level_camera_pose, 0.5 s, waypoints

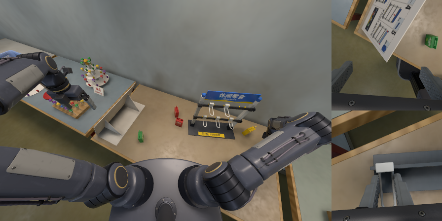R 709 767 243, 30 91 -28, -68 0 -73, 23. L -411 427 326, 0 100 0, 100 0 0, 110. Base. Head 0 54. Camera 829, 0 81 58, 100 0 0
R677692311530591472432500427023 L397607332500600500600500500110 B500500500 E500500

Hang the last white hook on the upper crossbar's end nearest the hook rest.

R656662316527596490482495402017
